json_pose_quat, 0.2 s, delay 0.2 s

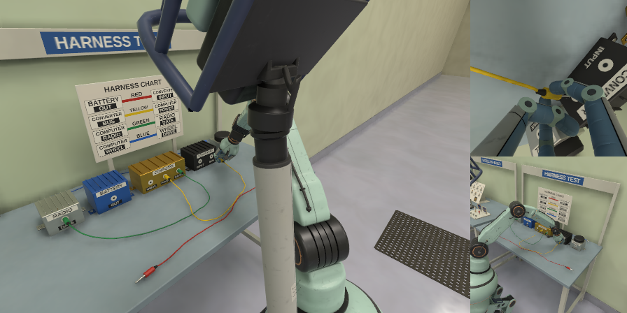R 591 -271 49, 48 4 -87, 87 8 49, 20, tips 0 28 101, 13 2 142, -12 1 141. Base. Camera -201 460 638, 61 -64 -46, -71 -70 2
{"arm": {"position": [0.591, -0.271, 0.049], "rotation": [0.172, 0.655, 0.713, 0.183], "gripper": 0.020, "thumb": [0.000, 0.028, 0.101], "index": [0.013, 0.002, 0.142], "middle": [-0.012, 0.001, 0.141]}, "base": [0.000, 0.000, 0.000]}

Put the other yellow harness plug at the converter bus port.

{"arm": {"position": [0.612, -0.268, 0.047], "rotation": [0.172, 0.655, 0.713, 0.184], "gripper": 0.005, "index": [-0.009, 0.000, 0.129], "middle": [0.008, -0.001, 0.129]}}
